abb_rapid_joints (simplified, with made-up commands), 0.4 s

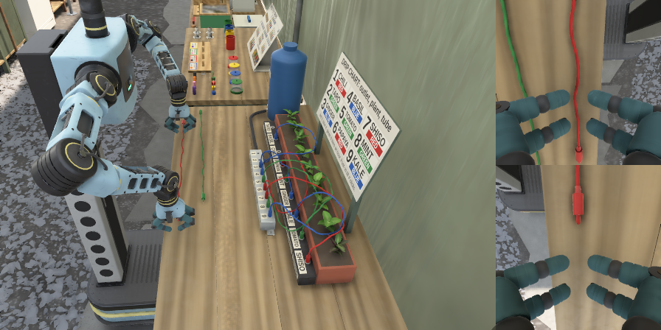R joints 36 94 -88 134 51 -47 54, 248 -317 34, 6 9 -99, 100 0 6, 17, tips 19 -16 109, 19 17 109, -19 17 109, -19 -17 109. L joints 18 72 -67 137 42 -71 66, 244 211 35, 1 -8 -100, -100 3 -1, 16, tips 19 17 109, 19 -16 109, -19 -16 109, -19 17 109. Torso joints 790. Base. Camera 370 -1102 926, 10 77 -63, 99 -10 3
T_ROB_R: MoveAbsJ [36.3,93.5,-87.8,133.9,50.8,-47.2,53.8], v10, fine, tool0;
T_ROB_R: g_MoveTo 17.1;
T_ROB_R: Set_thumb [18.6,-16.4,109.1];
T_ROB_R: Set_index [18.6,16.9,108.9];
T_ROB_R: Set_middle [-18.6,16.5,109.1];
T_ROB_R: Set_ring [-18.6,-16.6,108.7];
T_ROB_L: MoveAbsJ [18.0,71.6,-67.1,137.2,42.4,-70.5,65.7], v10, fine, tool0;
T_ROB_L: g_MoveTo 16.4;
T_ROB_L: Set_thumb [18.6,16.5,109.2];
T_ROB_L: Set_index [18.6,-16.1,109.4];
T_ROB_L: Set_middle [-18.6,-16.2,109.3];
T_ROB_L: Set_ring [-18.6,16.7,109.2];
Set_torso [790.0];
Set_base [0.0,0.0,0.0];

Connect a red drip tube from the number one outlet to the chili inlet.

T_ROB_R: MoveAbsJ [36.9,89.1,-86.7,132.3,51.8,-55.3,53.7], v50, fine, tool0;
T_ROB_R: g_MoveTo 16.6;
T_ROB_R: Set_thumb [18.6,-16.5,109.2];
T_ROB_R: Set_index [18.6,16.9,108.8];
T_ROB_R: Set_middle [-18.6,16.6,109.0];
T_ROB_R: Set_ring [-18.6,-16.8,108.8];
T_ROB_L: MoveAbsJ [20.5,68.6,-70.2,136.0,40.2,-75.0,67.3], v40, fine, tool0;
T_ROB_L: g_MoveTo 16.8;
T_ROB_L: Set_thumb [18.6,16.9,108.7];
T_ROB_L: Set_index [18.6,-15.9,108.8];
T_ROB_L: Set_middle [-18.6,-16.0,108.8];
T_ROB_L: Set_ring [-18.6,16.0,108.7];
Set_base [0.0,-0.1,0.0];
